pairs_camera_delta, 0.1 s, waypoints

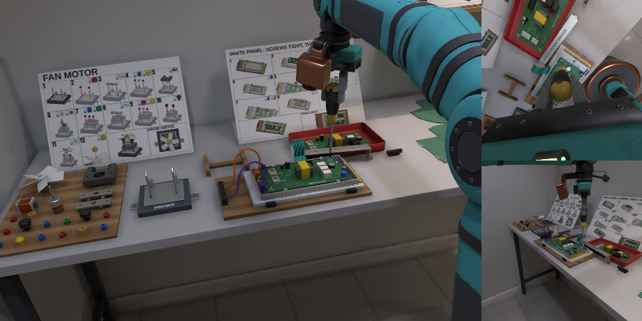R 222 -155 934, 9 85 52, 83 23 -50, 31. Camera 566, -8 -86 -50

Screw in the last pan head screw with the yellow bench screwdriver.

position x=+0 y=+4 z=+3 rotation rx=+0.1 ry=+2.9 rz=+1.4 grip=-31
